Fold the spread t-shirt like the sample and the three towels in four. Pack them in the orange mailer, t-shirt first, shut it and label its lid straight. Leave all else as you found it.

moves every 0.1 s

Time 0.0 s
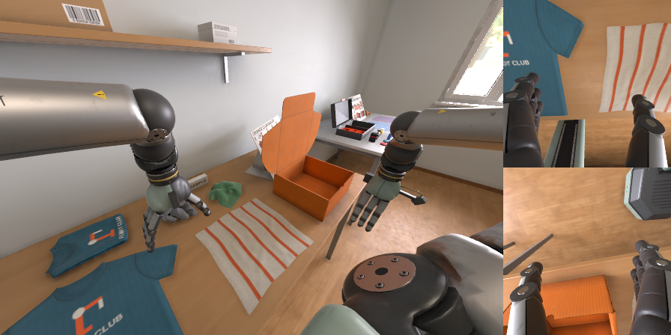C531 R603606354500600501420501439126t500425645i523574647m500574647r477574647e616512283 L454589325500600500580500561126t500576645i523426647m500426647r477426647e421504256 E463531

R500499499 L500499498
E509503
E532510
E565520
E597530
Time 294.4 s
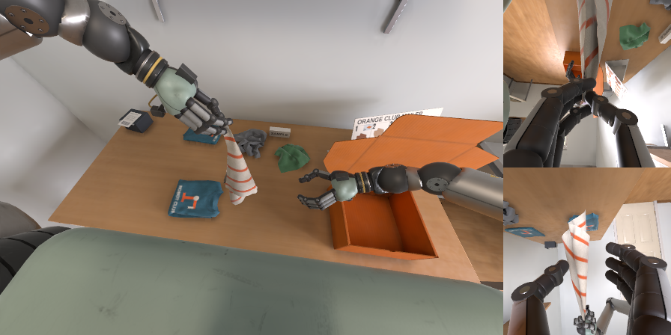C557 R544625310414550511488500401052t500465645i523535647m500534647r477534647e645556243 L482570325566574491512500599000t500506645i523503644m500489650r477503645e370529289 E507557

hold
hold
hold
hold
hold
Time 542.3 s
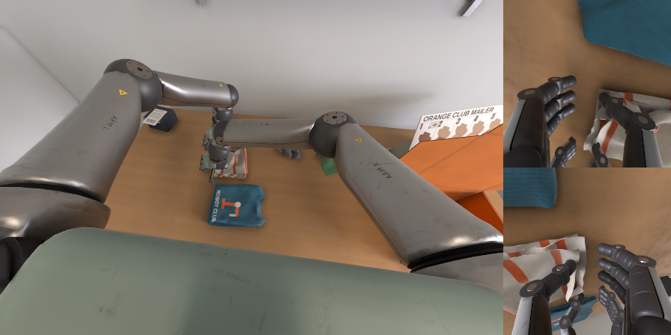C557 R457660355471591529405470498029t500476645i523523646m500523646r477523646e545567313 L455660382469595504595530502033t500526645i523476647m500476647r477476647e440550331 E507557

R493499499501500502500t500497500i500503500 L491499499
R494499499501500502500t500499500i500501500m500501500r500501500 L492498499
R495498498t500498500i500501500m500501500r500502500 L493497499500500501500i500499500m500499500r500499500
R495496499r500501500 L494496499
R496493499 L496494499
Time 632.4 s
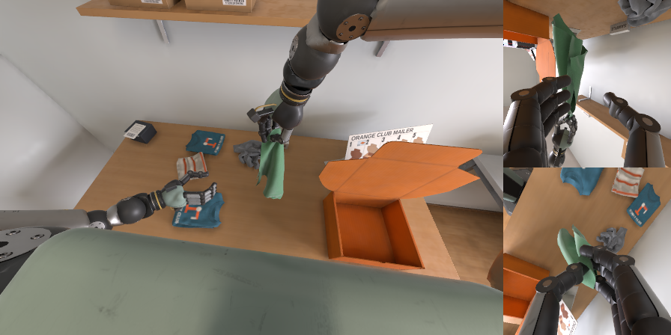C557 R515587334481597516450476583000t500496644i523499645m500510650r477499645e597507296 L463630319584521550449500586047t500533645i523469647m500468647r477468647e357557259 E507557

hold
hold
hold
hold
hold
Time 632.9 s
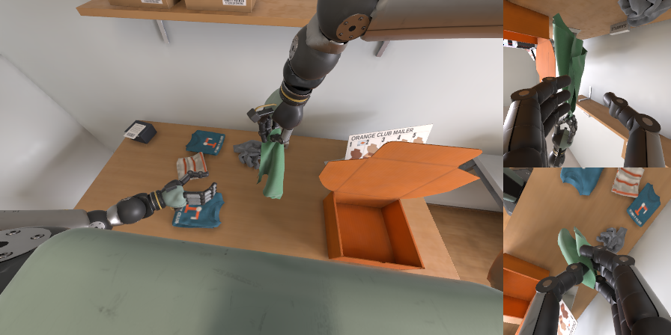C557 R515587334481597516450476583000t500496644i523499645m500510650r477499645e597507296 L463630319584521550449500586047t500533645i523469647m500468647r477468647e357557259 E507557

hold
hold
hold
hold
hold
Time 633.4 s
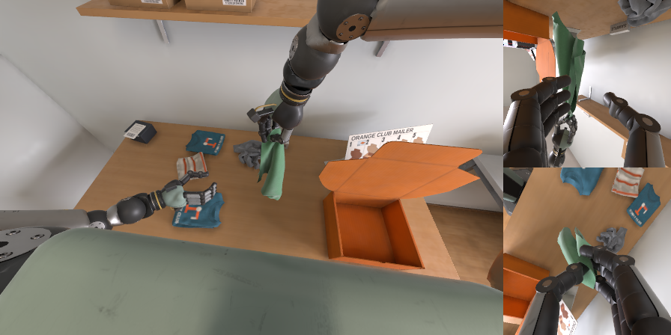C557 R515587334481597516450476583000t500496644i523499645m500510650r477499645e597507296 L463630319584521550449500586047t500533645i523469647m500468647r477468647e357557259 E507557

hold
hold
hold
hold
hold
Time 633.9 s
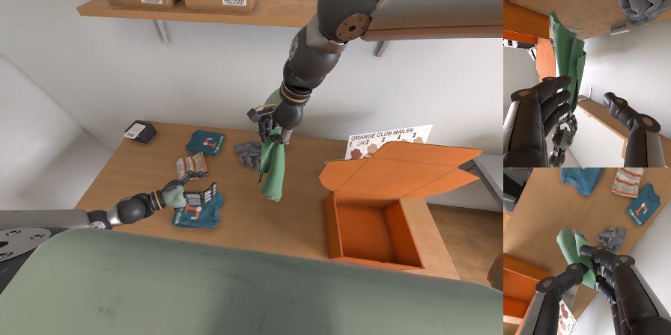C557 R515587334481597516450476583000t500496644i523499645m500510650r477499645e597507296 L463630319584521550449500586047t500533645i523469647m500468647r477468647e357557259 E507557

hold
hold
hold
hold
hold
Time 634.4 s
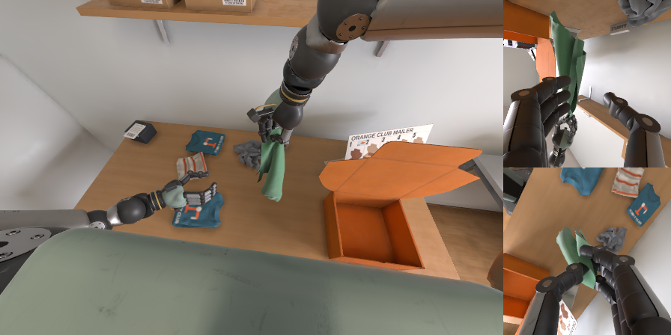C557 R515587334481597516450476583000t500496644i523499645m500510650r477499645e597507296 L463630319584521550449500586047t500533645i523469647m500468647r477468647e357557259 E507557

hold
hold
hold
hold
hold
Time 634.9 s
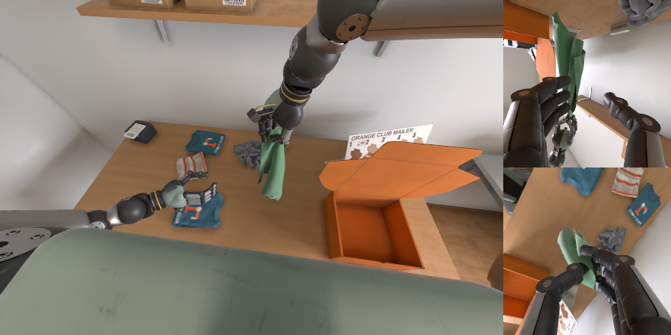C557 R515587334481597516450476583000t500496644i523499645m500510650r477499645e597507296 L463630319584521550449500586047t500533645i523469647m500468647r477468647e357557259 E507557

hold
hold
hold
hold
hold
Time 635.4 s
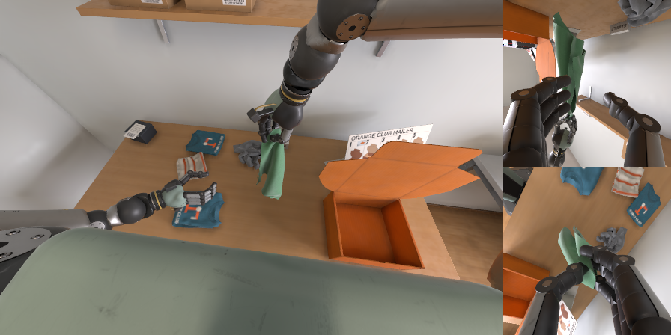C557 R515587334481597516450476583000t500496644i523499645m500510650r477499645e597507296 L463630319584521550449500586047t500533645i523469647m500468647r477468647e357557259 E507557

hold
hold
hold
hold
hold
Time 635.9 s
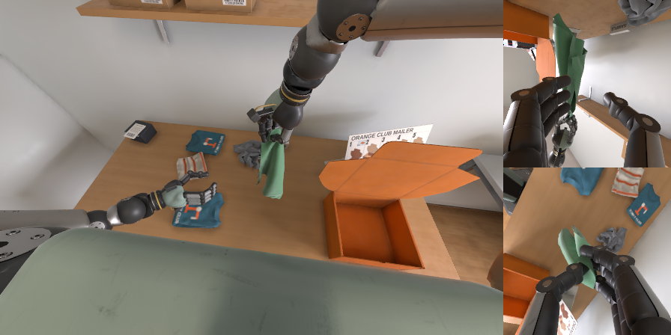C557 R515587334481597516450476583000t500496644i523499645m500510650r477499645e597507296 L463630319584521550449500586047t500533645i523469647m500468647r477468647e357557259 E507557

hold
hold
hold
hold
hold
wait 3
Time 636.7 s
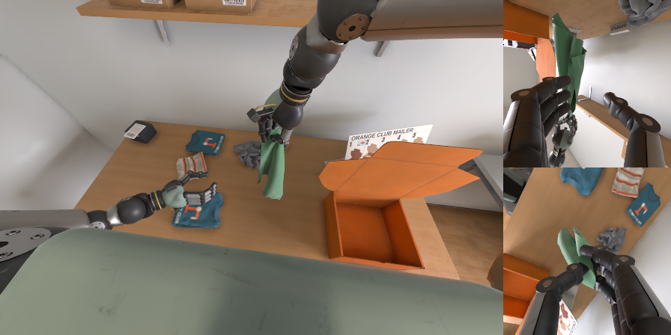C557 R515587334481597516450476583000t500496644i523499645m500510650r477499645e597507296 L463630319584521550449500586047t500533645i523469647m500468647r477468647e357557259 E507557

hold
hold
hold
hold
hold
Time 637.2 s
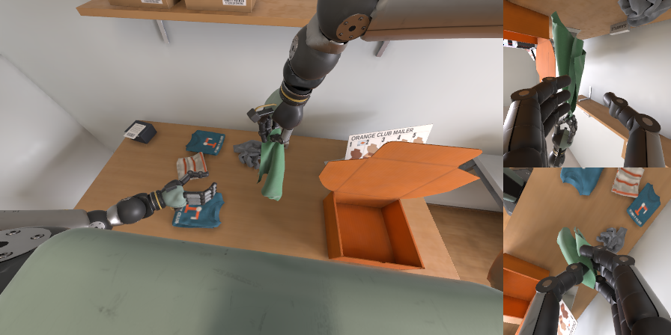C557 R515587334481597516450476583000t500496644i523499645m500510650r477499645e597507296 L463630319584521550449500586047t500533645i523469647m500468647r477468647e357557259 E507557

hold
hold
hold
hold
hold
hold
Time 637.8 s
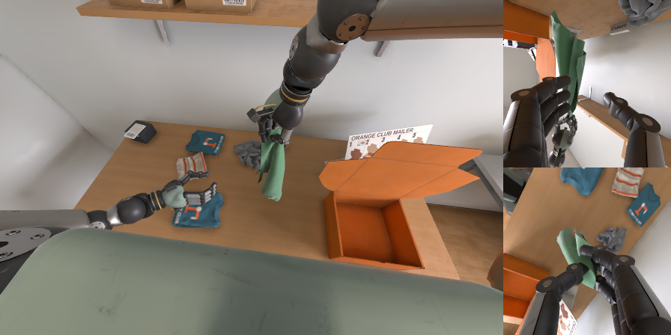C557 R515587334481597516450476583000t500496644i523499645m500510650r477499645e597507296 L463630319584521550449500586047t500533645i523469647m500468647r477468647e357557259 E507557

L505500500501499500500m500501500r500501500
L511501501502498501500t500499500
L516502503502497501500i500501500r500502500
L519503504503496501500
L521504504504496502500m500501500
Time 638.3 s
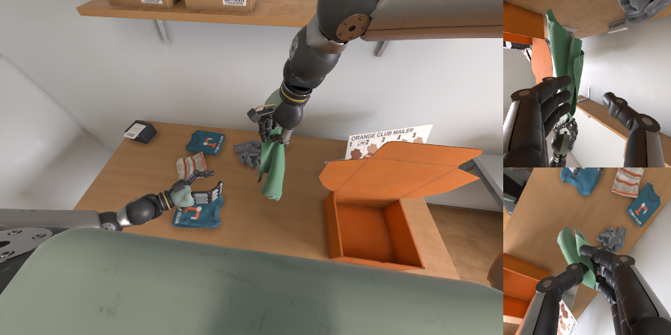C557 R515587334481597516450476583000t500496644i523499645m500510650r477499645e597507296 L469631321581520554445496583045t500532645i523470647m500469647r477470647e359563263 E507557

L523504505504496502500t500499500
L524504506505495502500i500501500m500502500
L524504506505495502500m500501500r500501500e514528521
L524504505504495502500t500499500i500501500m500501500e517528521
L525504506504495502500
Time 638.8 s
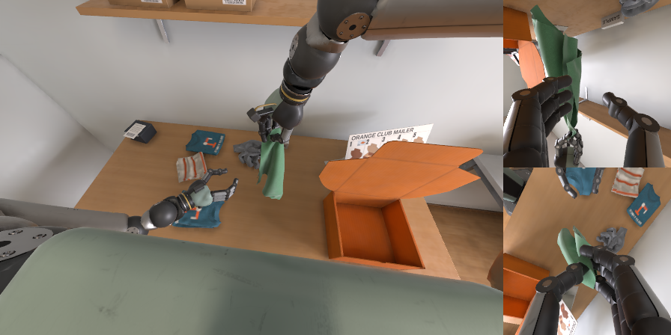C557 R515587334481597516450476583000t500496644i523499645m500510650r477499645e596506296 L481633324576518563439488578043t500531645i523471647m500471647r477471647e366577274 E507557

L524504506505495502500t500498500i500501500m500501500
L524504505505495502500r500501500
L522504504504495502500i500501500
L520503504503496501500
L515502504503497501500
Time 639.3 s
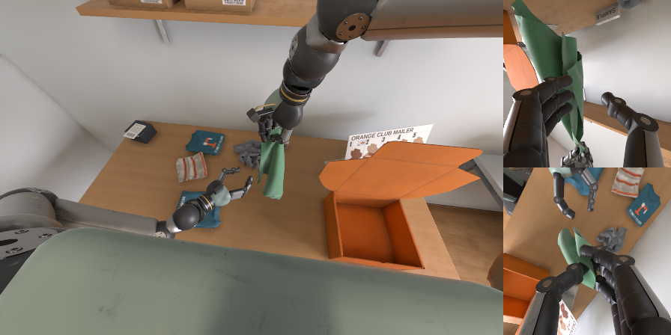C557 R515587334481597516450476583000t500496644i523499645m500510650r477499645e596506296 L492636328570515570433480572041t500530645i523471647m500471647r477472647e376592280 E507557

L511501502502497501500
L506501500
Lm500501500
hold
hold
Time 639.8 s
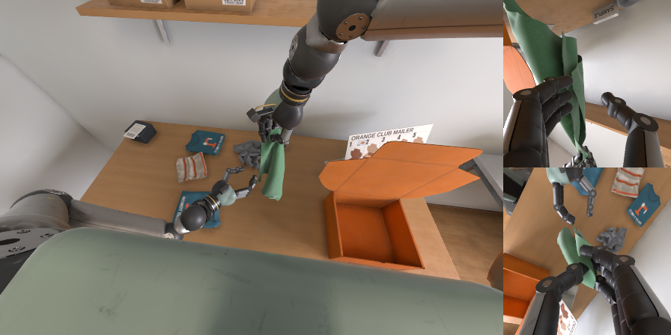C557 R515587334481597516450476583000t500496644i523499645m500510650r477499645e596506296 L495637329568514572431478569040t500530645i523472647m500472647r477472647e379596281 E507557

hold
hold
hold
hold
hold
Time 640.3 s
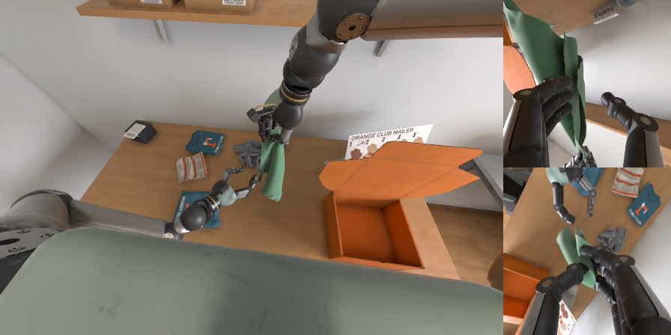C557 R515587334481597516450476583000t500496644i523499645m500510650r477499645e596506296 L496637329568514572431478569040t500530645i523472647m500472647r477472647e379596281 E507557

hold
hold
L505501502
L509503505
L512504508
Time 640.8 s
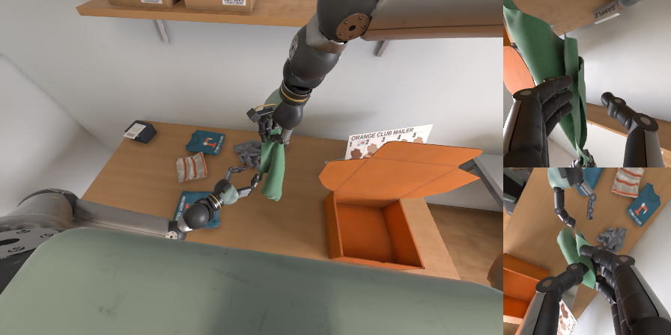C557 R515587334481597516450476583000t500496644i523499645m500510650r477499645e596506296 L498638331568514572431478569040t500530645i523472647m500472647r477472647e381597282 E507557

L512504509
L511503509
L511503509e510503511
L511503509
L510502509t500499500i500501500m500501500r500501500
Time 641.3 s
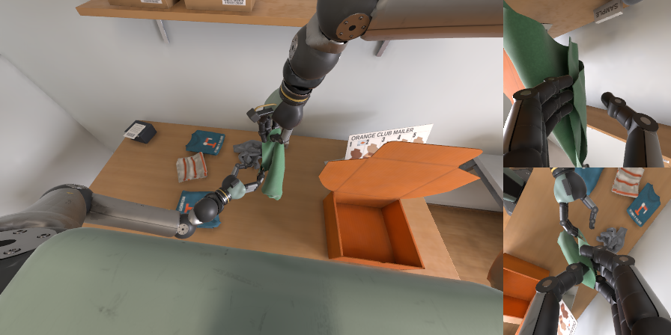C557 R515587334481597516450476583000t500496644i523499645m500510650r477499645e596506296 L504640337568514572431478569040t500530645i523472647m500472647r477472647e386600287 E507557

L508501507
L507501505t500498500i500502500m500502500r500502500
L506500503t500496499m500502499r500502499
L505500501t500497500i500502500m500502500r500503500
Li500501500r500501500
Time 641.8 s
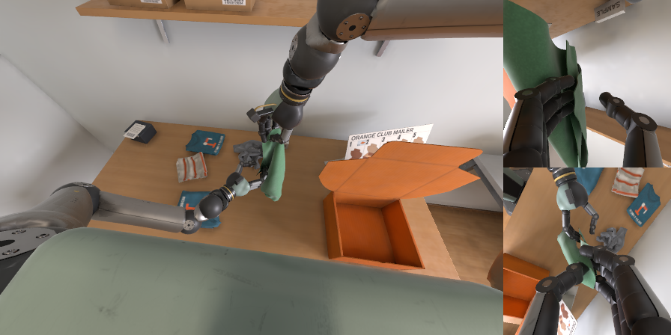C557 R514587334481597516450476583000t500496644i523499645m500510650r477499645e596506296 L507640339568514572431478569035t500527645i523474647m500474646r477474647e389601289 E507557

L502500498t500496499i500502500m500503500r500503500
Lt500498500m500501500r500502500
L502500498t500495500i500505500m500504500r500505500
L502500497i500505500m500505500r500505500
L502499497t500495500i500505500m500505500r500505500
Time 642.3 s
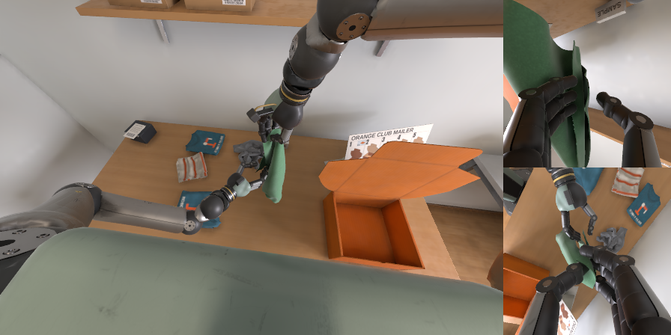C557 R514587334481597516450476583000t500496644i523499645m500510650r477499645e596506296 L508641339568514572431478569026t500522645i523478647m500479647r477479647e390602289 E507557

Lt500496500i500505500m500505500r500505500
L501500498t500497499i500502499m500502499r500502499
L502500497t500499500i500501500m500501500r500501500
Lt500496500i500504500m500504500r500504500
L501499498t500496500r500504500
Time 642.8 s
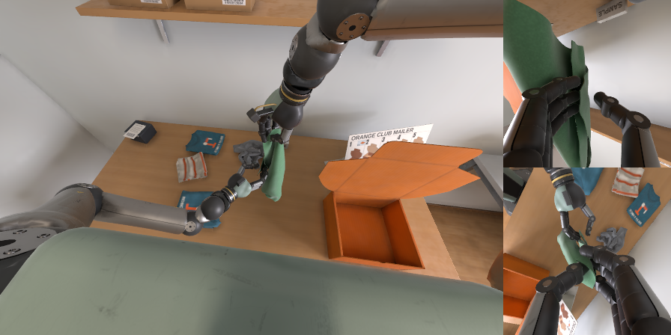C557 R514587334481597516450476583000t500496644i523499645m500510650r477499645e596506296 L508641338568514572431478569018t500518645i523483647m500483647r477483647e390603288 E507557

L501500498t500496500i500505500m500505500r500505500
L502500497t500495500i500505500m500505500r500505500
Lt500496500i500505500m500505500r500505500
L502499498t500496500i500505500m500505500r500505500
L501500498t500496500i500505500m500505500r500505500
